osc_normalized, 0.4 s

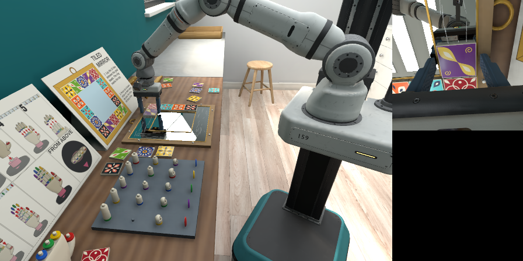R 180 -669 30, 0 0 -100, 48 -88 0, 66. Base. Camera 822 43 502, -69 -50 -53, -57 82 -3

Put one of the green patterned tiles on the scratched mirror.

[0.390, 0.168, 0.140, -0.002, -0.003, -0.079, -0.11, 0.000, 0.000, 0.000]
